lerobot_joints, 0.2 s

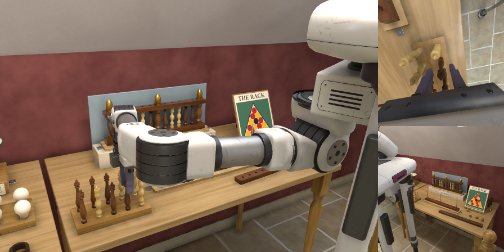R joints -66 95 97 103 87 82 77, 728 133 110, 0 0 -100, -92 39 0, 40. Torso joints 632. Base. Camera 81 684 635, 56 -74 -36, -79 -61 3
{"j1.pos": -66.1, "j2.pos": 95.1, "j3.pos": 96.9, "j4.pos": 102.7, "j5.pos": 86.7, "j6.pos": 82.0, "j7.pos": 76.8, "grip.pos": 36, "t1.pos": 632.3, "forward.pos": 0.0, "left.pos": 0.0, "turn_left.pos": 0.0}

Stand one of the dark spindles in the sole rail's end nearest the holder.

{"j1.pos": -66.1, "j2.pos": 95.0, "j3.pos": 97.1, "j4.pos": 102.7, "j5.pos": 86.9, "j6.pos": 81.8, "j7.pos": 76.9, "grip.pos": 0, "t1.pos": 632.3, "forward.pos": 0.0, "left.pos": 0.0, "turn_left.pos": 0.0}
